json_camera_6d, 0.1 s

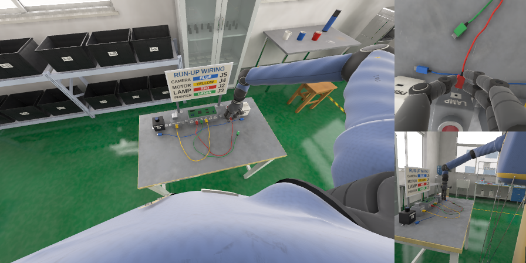R 268 -103 1033, 0 54 84, -94 30 -19, 11, tips 0 -18 177, 15 15 178, -15 16 178. Camera 883, 0 -53 -85
{"arm": {"position": [0.268, -0.103, 1.033], "rotation": [0.354, 0.789, -0.503, -0.935, 0.298, -0.191], "gripper": 0.011, "thumb": [0.000, -0.018, 0.177], "index": [0.015, 0.015, 0.178], "middle": [-0.015, 0.016, 0.178]}}

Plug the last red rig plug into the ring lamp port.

{"arm": {"position": [0.267, -0.105, 1.034], "rotation": [0.352, 0.791, -0.500, -0.936, 0.297, -0.188], "gripper": 0.000, "thumb": [0.000, -0.012, 0.174], "index": [0.015, 0.010, 0.176], "middle": [-0.015, 0.012, 0.176]}}
